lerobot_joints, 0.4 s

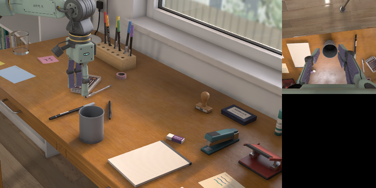R joints -92 111 73 112 -117 -97 -63, 585 208 200, -1 -1 -100, -62 79 0, 55. Torso joints 572. Camera 860 -1061 838, -6 89 -45, 99 9 5
{"j1.pos": -91.6, "j2.pos": 111.4, "j3.pos": 73.4, "j4.pos": 112.1, "j5.pos": -116.7, "j6.pos": -96.5, "j7.pos": -63.3, "grip.pos": 46, "t1.pos": 572.2}

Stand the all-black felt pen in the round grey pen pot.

{"j1.pos": -90.1, "j2.pos": 110.3, "j3.pos": 84.2, "j4.pos": 101.6, "j5.pos": -111.1, "j6.pos": -91.3, "j7.pos": -78.7, "grip.pos": 25, "t1.pos": 570.6}
